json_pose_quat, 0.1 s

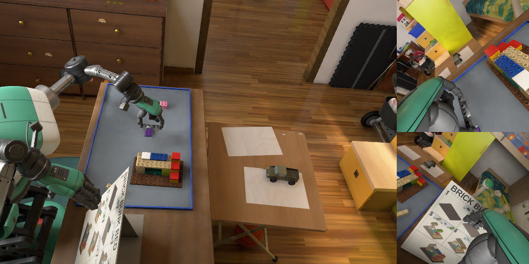R 423 -206 1032, 0 0 -100, 100 0 0, 96, tips 15 -12 123, 21 106 124, 4 106 125, -13 107 122, -28 104 102. L 596 240 870, -1 1 -100, -100 4 1, 39, tips 15 -10 124, 15 -83 125, 6 -45 63, -10 -42 56, -22 -42 51. Base. Camera 648 -717 1821, 10 70 -71, 99 -3 11
{"right": {"position": [0.423, -0.206, 1.032], "rotation": [0.000, -0.707, -0.707, 0.000], "gripper": 0.096, "thumb": [0.015, -0.012, 0.123], "index": [0.021, 0.106, 0.124], "middle": [0.004, 0.106, 0.125], "ring": [-0.013, 0.107, 0.122], "little": [-0.028, 0.104, 0.102]}, "left": {"position": [0.596, 0.240, 0.870], "rotation": [0.000, -0.694, 0.720, 0.007], "gripper": 0.039, "thumb": [0.015, -0.010, 0.124], "index": [0.015, -0.083, 0.125], "middle": [0.006, -0.045, 0.063], "ring": [-0.010, -0.042, 0.056], "little": [-0.022, -0.042, 0.051]}, "base": [0.000, 0.000, 0.000]}

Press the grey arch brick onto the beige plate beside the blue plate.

{"left": {"position": [0.603, 0.184, 0.880], "rotation": [0.000, -0.693, 0.720, 0.006], "gripper": 0.024, "thumb": [0.016, -0.027, 0.122], "index": [0.016, -0.067, 0.123], "middle": [0.006, -0.044, 0.063], "ring": [-0.010, -0.041, 0.057]}}
